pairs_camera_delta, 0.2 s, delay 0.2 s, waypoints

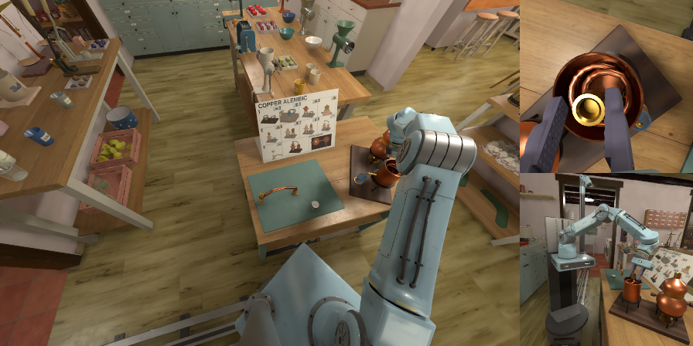R 572 -30 714, 34 77 53, -73 58 -37, 35. Camera 1549, 0 -54 -84

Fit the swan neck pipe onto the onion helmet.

position x=-21 y=-25 z=-48 rotation rx=+0.0 ry=+0.2 rz=+0.8
